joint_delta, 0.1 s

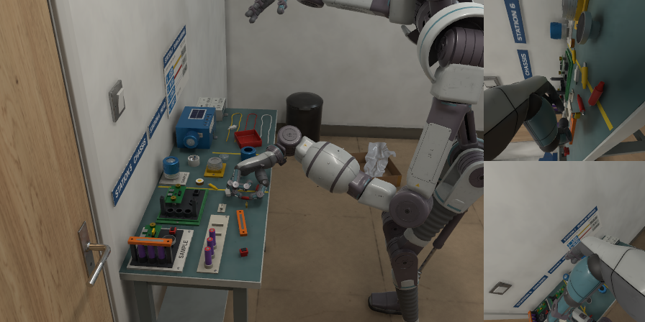R joints 105 36 -60 133 -126 100 -25, 604 25 1373, 46 73 -51, 70 -65 -30, 119, tips 21 -14 152, 30 130 154, 6 130 155. L joints 24 13 -25 107 -51 -83 9, 644 280 839, 6 82 -57, -98 -5 -17, 8, tips 24 -38 133, 26 -78 135, 9 -55 93. Torso joints 518. Base. Camera 503 1614 1807, 10 -85 -52, -99 -11 -1

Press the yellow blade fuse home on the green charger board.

L487511494497506527508501t500500500i500500500m500500499 B500500500
